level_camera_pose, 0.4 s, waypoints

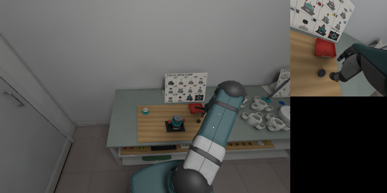R 484 838 591, 0 100 0, 56 0 83, 29, tips 15 16 124, 15 78 125, 6 44 74. Camera 1739, 0 73 68, 100 0 0
R621710398500600500556500583029t500500500i500500500m500500500

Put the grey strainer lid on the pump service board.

R621710398500600500556500583035t500493502i500507501
